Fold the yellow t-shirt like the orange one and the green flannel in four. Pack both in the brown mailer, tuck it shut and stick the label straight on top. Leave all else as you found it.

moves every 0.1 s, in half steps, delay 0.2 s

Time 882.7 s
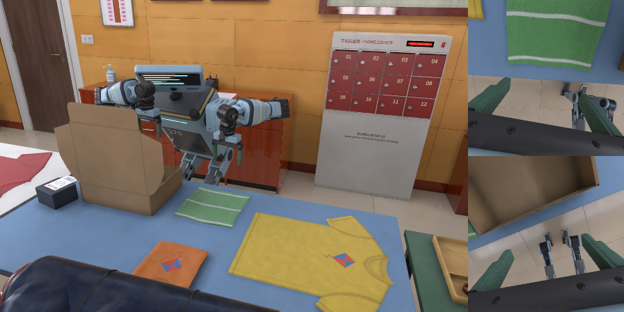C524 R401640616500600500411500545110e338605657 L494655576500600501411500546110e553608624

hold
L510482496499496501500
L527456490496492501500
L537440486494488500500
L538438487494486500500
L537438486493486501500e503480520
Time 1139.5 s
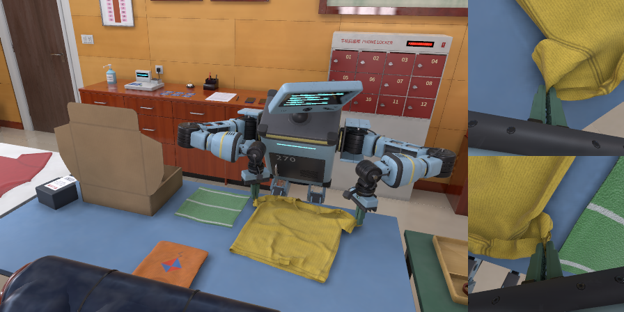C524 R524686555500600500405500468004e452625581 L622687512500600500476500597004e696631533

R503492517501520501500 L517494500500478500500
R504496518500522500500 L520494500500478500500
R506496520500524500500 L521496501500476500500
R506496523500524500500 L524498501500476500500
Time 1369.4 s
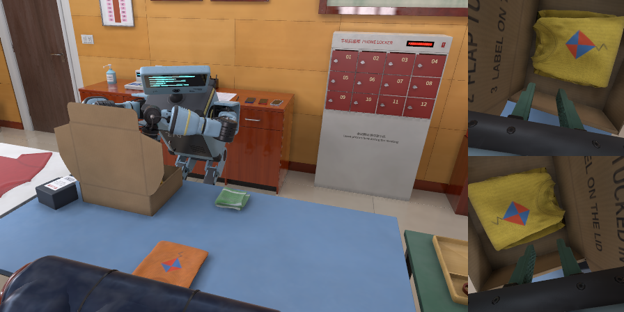C524 R370651569507597476469479407035e320619641 L408652556480597485531521593035e490620585

hold
R479492510504512496500 L535498496503500497500
R458486520507524493500 L571496491504500496503
R451482524507528493500 L585494491504498496500
R452484523507530493500 L585496491504498493500
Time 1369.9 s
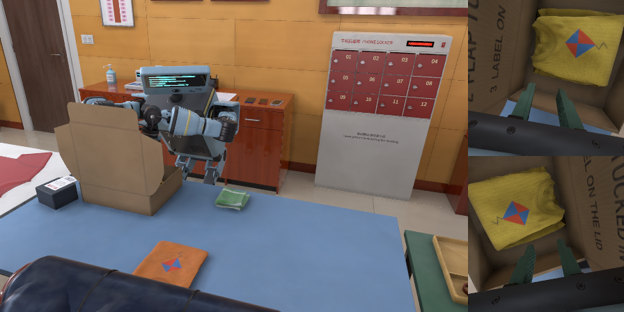C524 R366650570507597477463481409035e318619643 L413652555482597486531519593035e496620585

R452486520507530493500 L583498492504500493500e562500511
R455490520508528491500 L581498495506500494500e562500514
R456490519510530493500 L581498495506500494500e558498515
R459492516508530494500 L581500495506500494503e557504517
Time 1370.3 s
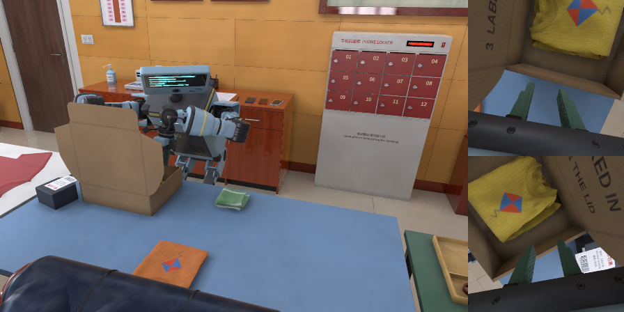C524 R357647575508598480445487417035e313618647 L429652554485598488531516594038e506621586

R460494514507528493500 L581502498503498494500e555506518
R462496513507528493500 L579504499504498493500
R466496512503530494500 L581504501506500494500
R466500509501530496500 L586510504506500494500
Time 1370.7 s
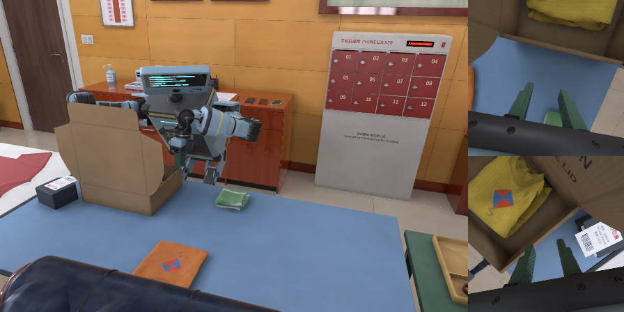C524 R348645578509598484427496431035e309618652 L447652553489599491531512594041e519621590

R468502507497530497500 L589516506504500496500
R466502506496530499497e482496524 L589522506503500494500
R466502506496530499500 L588528508503500494500
R468502504496530499500 L584534509506500494500
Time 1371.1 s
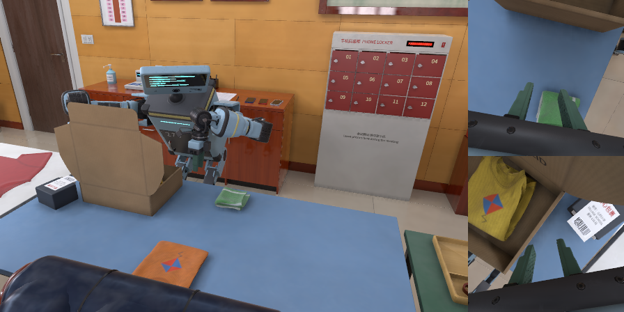C524 R340645581509598483413499450035e305619656 L466654553493600495531507595041e532624595

R467504502493530499500 L576538508506500494500e548514536
R469506500493530499500 L568540505504500496500e538508532
R469506500496530499500 L555540504503500494500
R470508499496530499500 L547546501503500494500
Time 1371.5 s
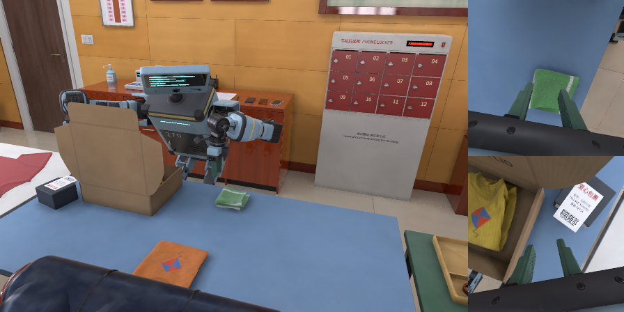C524 R333646581506597477404499472033e302619661 L485661555497600498531503595041e544628603

R473512499496530499500 L537558500
R475512497493532499500 L527566498
R475512495494530500497 L521576498
R477514494496528499500 L516580498
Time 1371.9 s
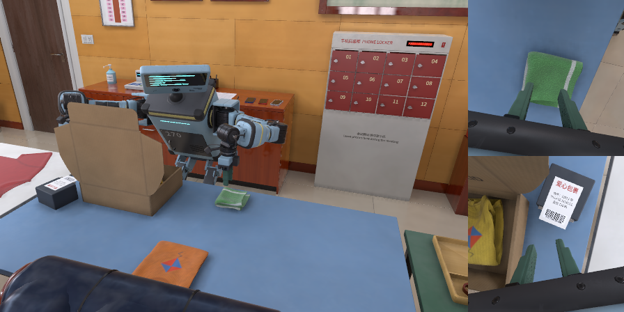C524 R327648581501596473400499495032e299620665 L496671555500600500532500595041e550631608

R486508497497518500500 L508552497
hold
R499500501500500500500
hold
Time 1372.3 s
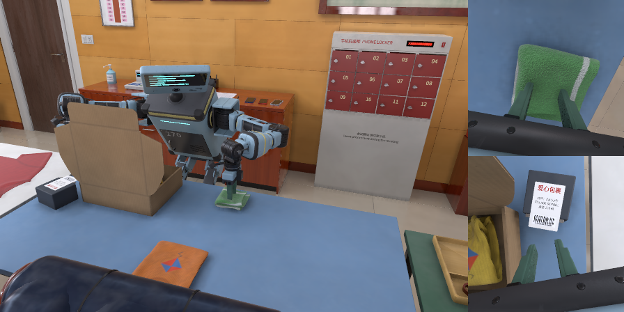C524 R322650580495595470401500514029e298621666 L499686555500600500532500595041e552636611

L500500500
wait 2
L500502500
L500506500
L500510500
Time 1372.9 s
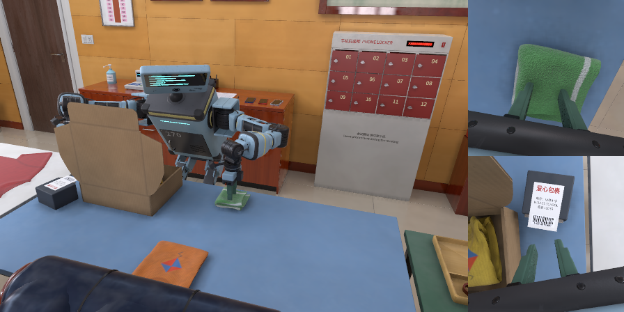C524 R322650581495595470401500514029e298622666 L499686555500600500532500595041e552636611

L500512500
L500512500
L500512500500500500497
L500512500500500500509
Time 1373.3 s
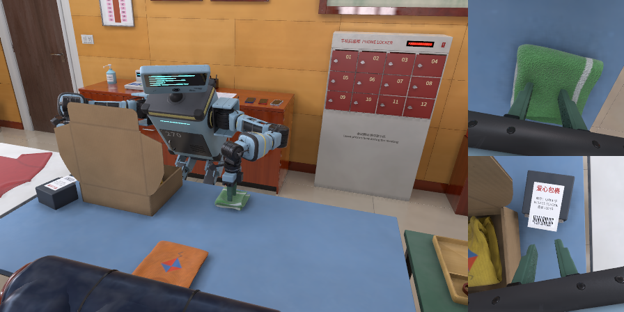C524 R322650581495595470401500514029e298622666 L499688555500600500532500595041e552636611

L500512500
L500512500
L500500500
hold
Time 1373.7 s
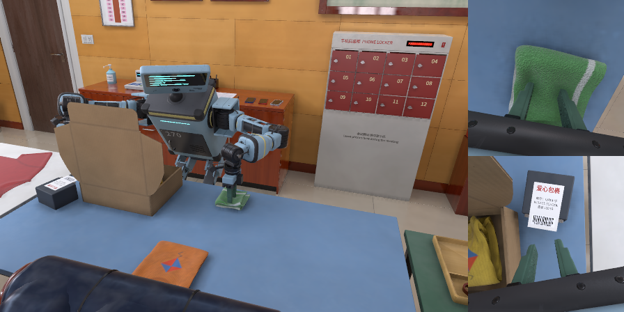C524 R322650581495595470401500514029e298621666 L499690555500600500532500595040e552637611

hold
hold
hold
hold
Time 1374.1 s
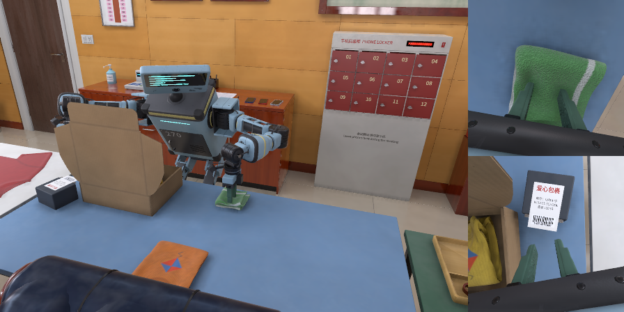C524 R322650581495595470401500514029e298622666 L499690555500600500532500595040e552637611

hold
L500504500
L503504511
L507504524
L510504530
L510504530
L510504530
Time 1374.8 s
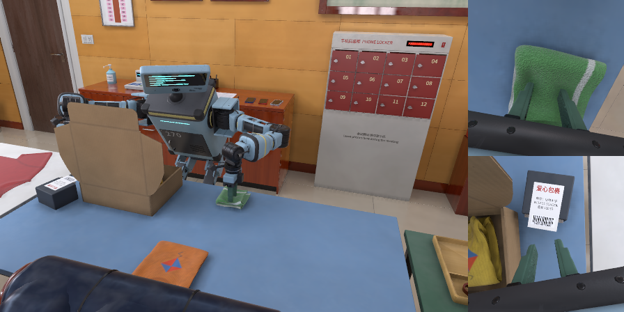C524 R322650581495595470401500514029e298622666 L500690558500600499532501595040e554637613

L510504530
L510504530
L509504531
L509504531
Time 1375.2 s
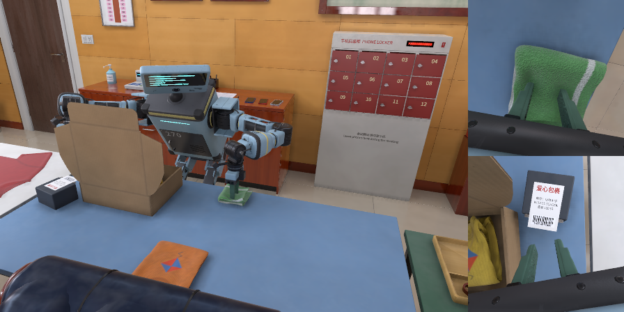C524 R322650581495595470401500514029e298622666 L502690565500600499532501595040e558636619

L510504530
L510504530
L509504528
L506504520
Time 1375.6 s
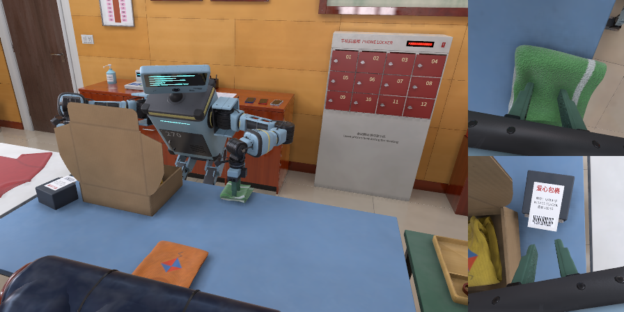C524 R322650581495595470401500514029e298622666 L504690570500600499532501595040e561636622

hold
hold
hold
L500486500494512503500
L500468500487524507500
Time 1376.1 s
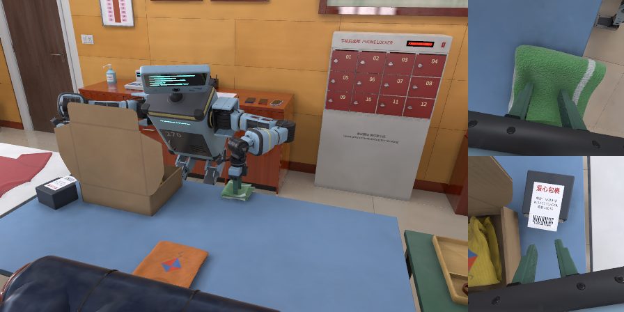C524 R322650581495595470401500514029e298622666 L505690573500600499532501595040e563635625

L500462500486528509500
L501462501486528509500
L500468503485528510500
L501472504483528509500
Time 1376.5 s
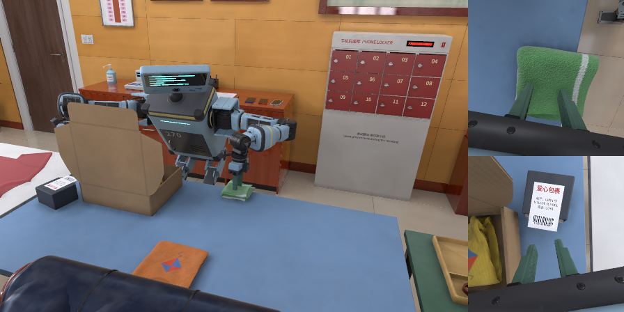C524 R322650581495595470401500514029e298622666 L505685573495600493544509589040e565634629

L501480504484528507500
L504486504485526510503
L507492507482520516500
L510494510479512521500
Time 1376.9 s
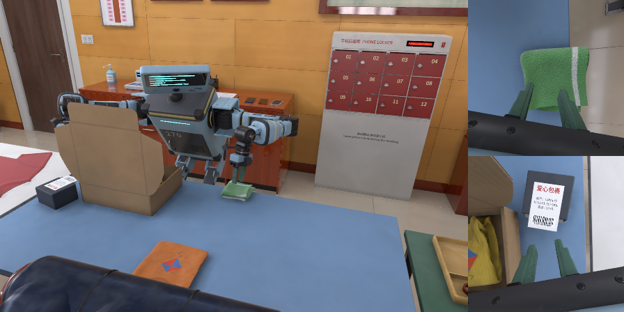C524 R322650581495595470401500514029e298621666 L505679574486598483561522576040e568632637

L514496514480510523500e519500580
L520496520480512523504
L521496521479512524500
L524496524479510524500
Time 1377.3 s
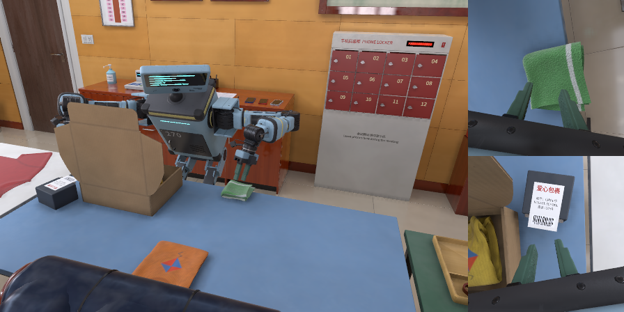C524 R322650581495595469401500514029e298621666 L508677576470591472565542564043e573631652

L524494527479510524500
L523494528478510523505
L520498528478508523500
L519502530479506524503
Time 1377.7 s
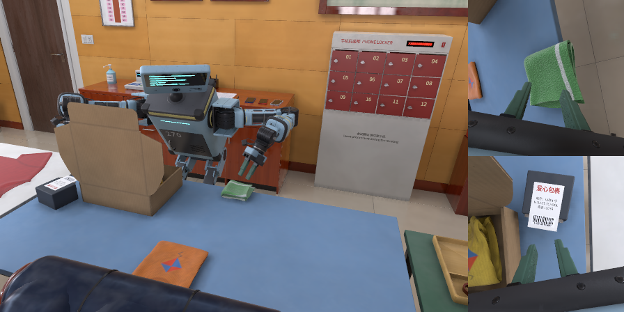C524 R322650581495595470401500514029e298621666 L513676581451578461560562550047e574631672

L520508531480502526500
L521516535480500526503
L520524534480500526500
L516530530480502526507
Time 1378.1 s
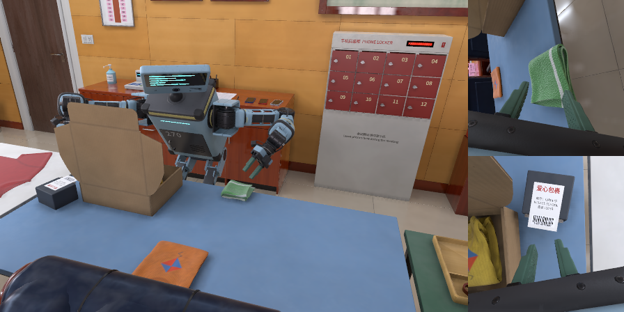C524 R322650581495595470401500514029e298621666 L517676588436560452548580536055e571639689

L509534520482502524500
L501540510483500523515
L493550499485500518500
L487556496489500514500e467574499
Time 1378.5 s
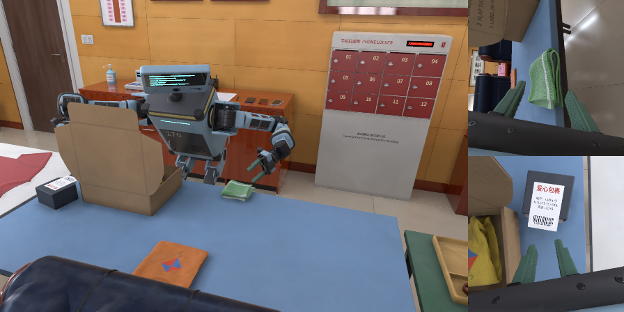C524 R322650581495595470401500514029e298621666 L521683594426537444529593522072e562659702

L490536496e477550497
hold
L500502500
L500500500500500500500
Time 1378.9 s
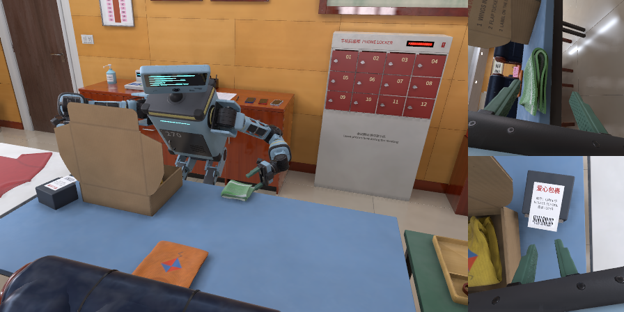C524 R322650581495595470401500514029e298622666 L519692594423526442520597516080e557670702

hold
L497500497500500500495
L483498483
L469496469500500500490
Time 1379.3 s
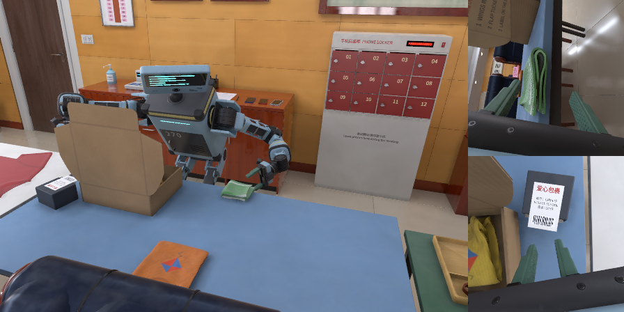C524 R322650581495595470401500514029e298622666 L519692594423526442520597516080e557670702

L462494465
L464494468500500500480
L474494478
L486494486
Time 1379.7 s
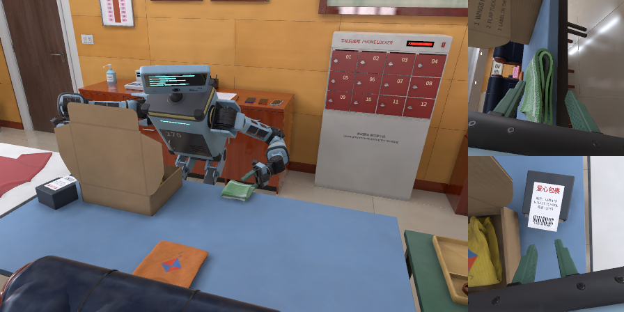C524 R322650581495595470401500514029e298622666 L511691587423526442520597516051e560670695

hold
hold
hold
L500500500500500500475
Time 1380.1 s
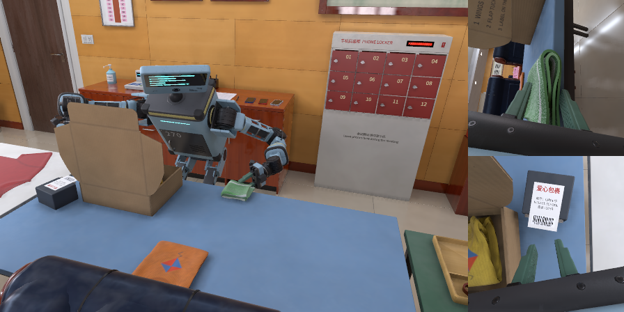C524 R322650581495595470401500514029e298622666 L509690585423526442520597516045e561670693

hold
L500498500
hold
hold
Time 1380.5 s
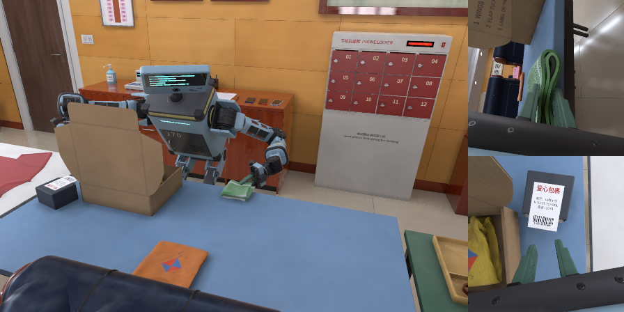C524 R322650581495595470401500514029e298622666 L509690585423526442520597516020e561670693

hold
L500500500500500500490
L500500500500500500490
L500500500500500500490
L500500500500500500494
L500500500500500500494
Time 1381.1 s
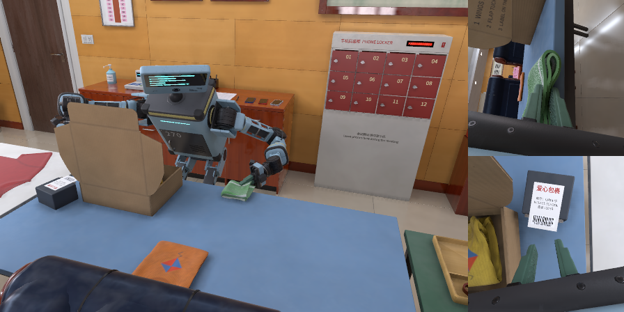C524 R322650581495595470401500514029e298622666 L509690585423526442520597516012e561670693

L500500500500500500495
L500500500500500500495
hold
hold
hold
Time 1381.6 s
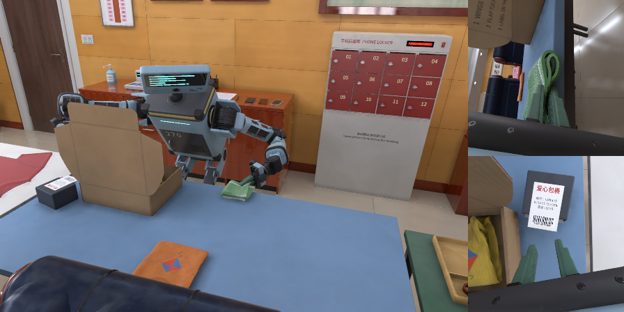C524 R322650581495595470401500514029e298622666 L509690585423526442521596516009e561669693

L496472496503500494500
L490444490507500490500
L484436487507500490500
L480438486507500493500
L474438486506500494500
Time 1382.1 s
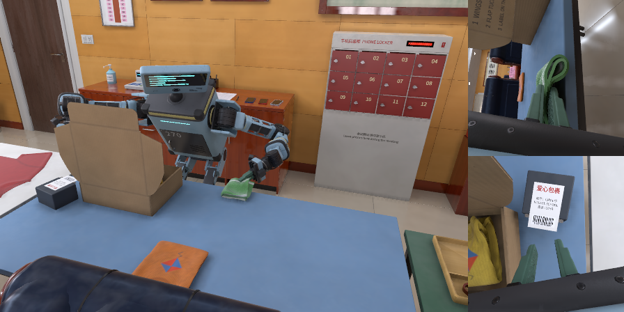C524 R322650581495595470401500514029e298622666 L508682584424532443526595519009e565663691

L470438485504500493500
L465440485504500493500
L460442486504500496500
L459446485504500496500
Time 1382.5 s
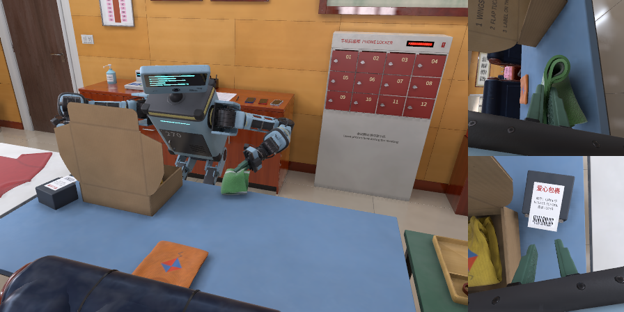C524 R322650581495595470401500514029e298622666 L502669580426538444531592523009e570651683

L456448485503500494500
L455454486504500496500
L452458486504500496500
L450460488504500496500
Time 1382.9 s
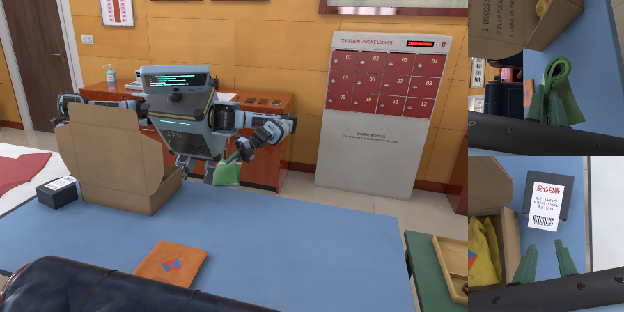C524 R322650581495595470401500514029e298622666 L492657577428543446534590525009e573641673

L446460489504500496500
L442462490503498494500
L439462490503498494500
L436466493504500496500
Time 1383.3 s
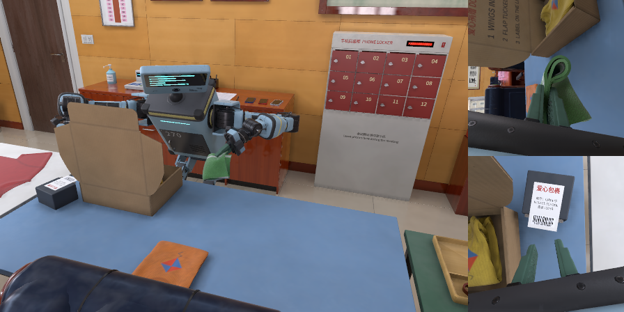C524 R322650581495595470401500514029e298622666 L480648574429546447537589528009e574636659

L435468495504500496500
L433472493504500496500
L433478493504500496500
L433484493504500496500
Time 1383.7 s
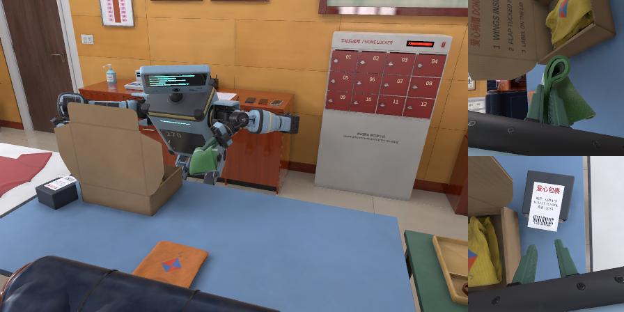C524 R322650581495595470401500514029e298622666 L466641573431550448540587530009e570632642

Re499500499 L432490495e457476424
L432496495503500497500e454476430
L433500493501500496500e450480431
L431502493501500496500e446480432
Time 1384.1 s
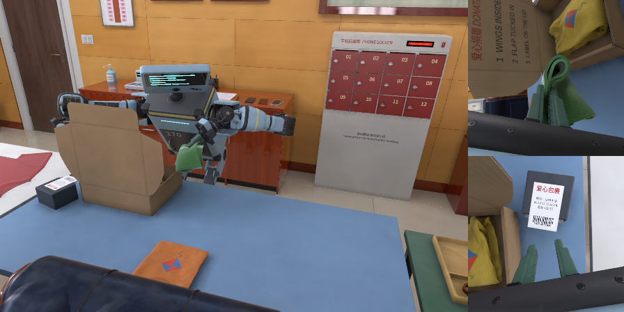C524 R322650581495595470401500514029e298622666 L451638572432552449542585532009e561628623

L429500495
L429502495503500497500
L428502496
L428502496503500497500
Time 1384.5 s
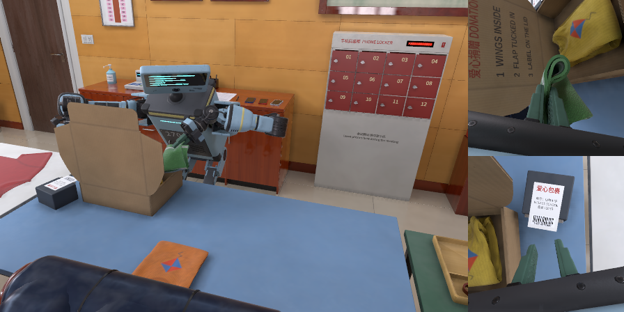C524 R322650581495595470401500514029e298622666 L435638571433554450544584532009e549623609

L428502496
L429502498
L432502498501500499500e430486465
L435502498503500497500e433482471
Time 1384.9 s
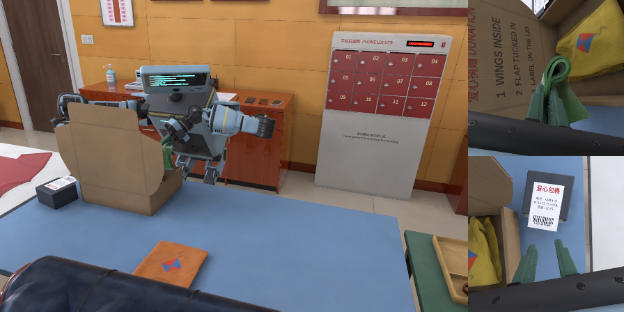C524 R322650581495595470401500514029e298622666 L419638570433556451545583534009e534621597

L438506498501500496500
L439518499503500494500
L443530500504500496500
L445542502506498494500
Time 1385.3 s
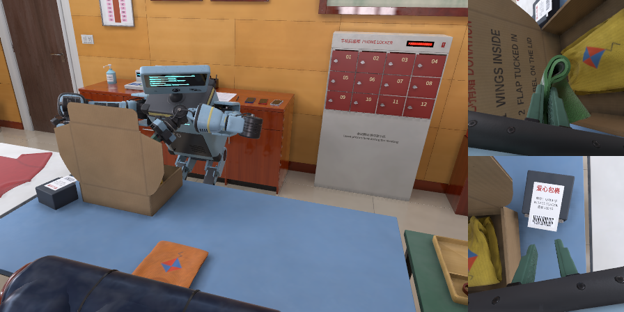C524 R322650581495595470401500514029e298622666 L405640569435558451546582534009e519618590

L451548502
L470532502501500496500
L492510500
hold
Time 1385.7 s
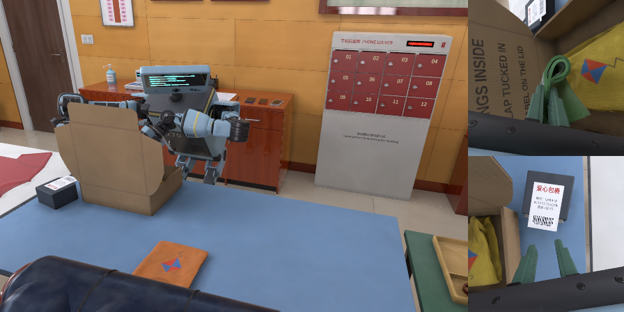C524 R322650581495595470401500514029e298622666 L393649570437561452549579537009e505620586

hold
hold
L500500500501500499500
hold
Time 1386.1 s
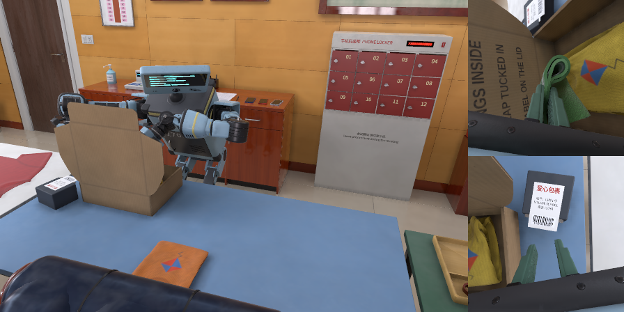C524 R322650581495595470401500514029e298622666 L393649570437561452549579537009e504621586

hold
hold
hold
hold
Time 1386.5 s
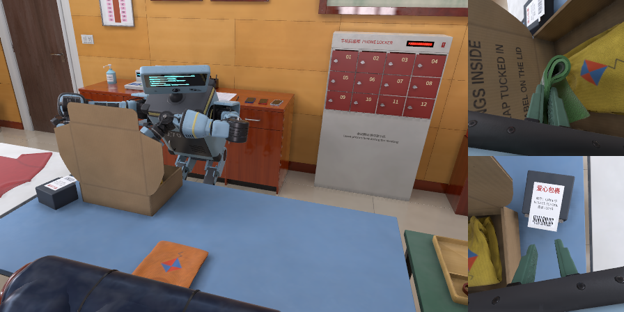C524 R322650581495595470401500514029e298622666 L393649570437562452549579537009e504621586

hold
hold
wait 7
L491504483500500500500
L483508466499500501500
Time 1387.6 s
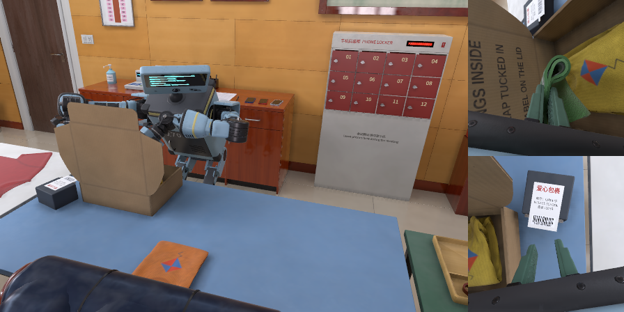C524 R322650581495595470401500514029e298622666 L393649570437562452549579537009e504621586

L480512461499500501500e489506497
L483514463497500503500
L486516472499500504500
L489522475499500504500
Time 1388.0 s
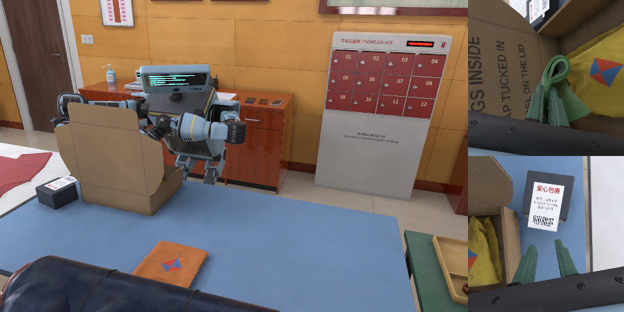C524 R322650581495595469401500514029e298622666 L390651563436560452548580536009e502622585

L489524477
L491530483
L494536486
L496538490
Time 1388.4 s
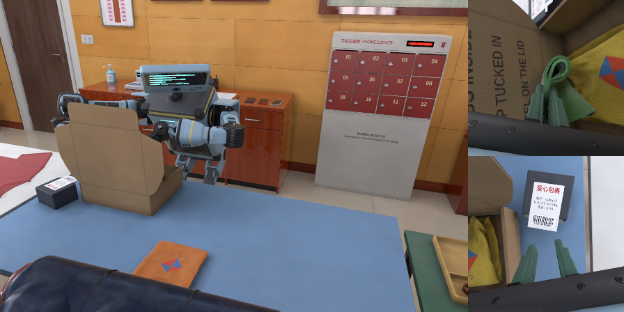C524 R322650581495595470401500514029e298622666 L387656558435558451546582535009e500626585

L497534497501500499500
L501528507503500494500
L507522521506500491500
L512520537507500490500e501494499
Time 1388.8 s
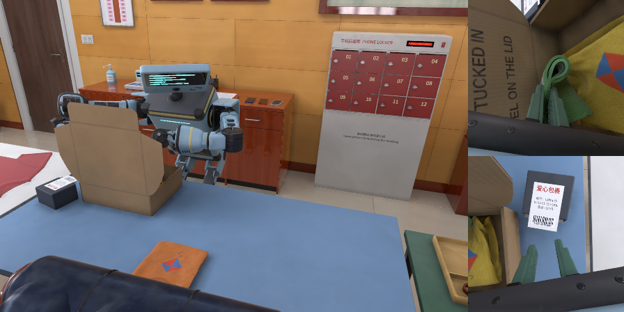C524 R322650581495595470401500514029e298622666 L386664556435559451547581535009e499631584

L513520541507500490500e500488500
L513518538508500489500
L512514537508500489500
L512520540510500487500
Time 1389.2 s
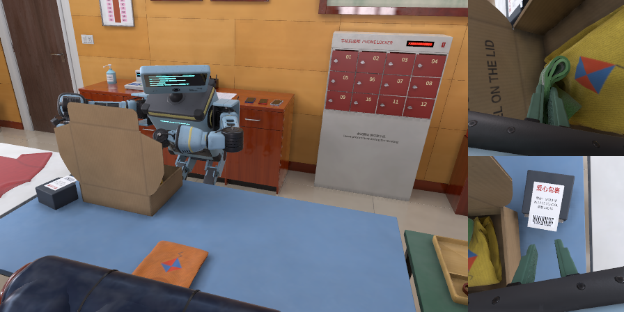C524 R322650581495595469401500514029e298622666 L389668565440565454552576539009e499630584

L512518537510500487500
L512518537510500487500
L512518537510500487500
L510516535510500487500
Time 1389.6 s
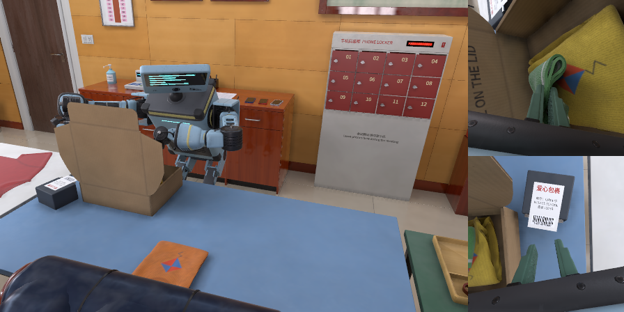C524 R322650581495595470401500514029e298622666 L391672572445572458558569543009e498629584

L507510521
L503502506503500497500
L500500500
L500500500
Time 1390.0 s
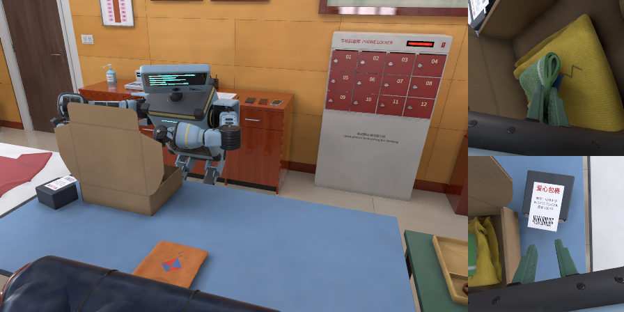C524 R322650581495595470401500514029e298622666 L393674578450578462562563547009e497628584

hold
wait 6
L500500503501500499513
L501500504500500500525
L504496507
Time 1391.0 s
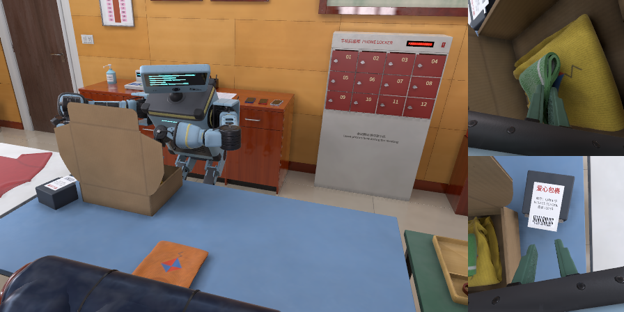C524 R322650581495595470401500514029e298622666 L393674578450578462562563547010e497629584

L510492507501500499508
L518482515506500491500
L527472524513500484500
L530462530515500482500e497454506
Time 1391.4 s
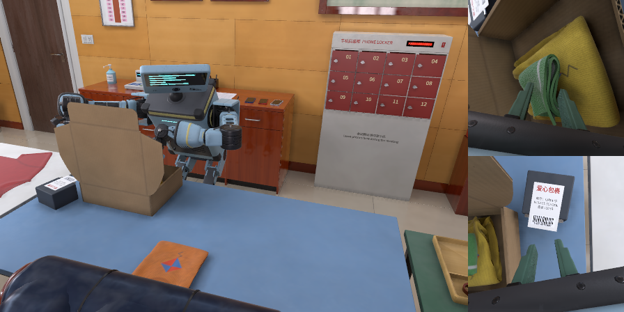C524 R322650581495595470401500514029e298622666 L395673579451579463563562547041e497628584

L530458530514500480500
L519474518510500487500
L506492506
hold
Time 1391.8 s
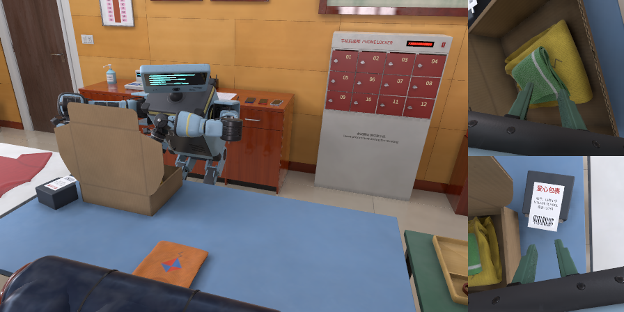C524 R322650581495595470401500514029e298622666 L401665585462588471570548552041e498619585

hold
L500500500
L501496499501496499503
L507480496506488494500
L510466493510480490506
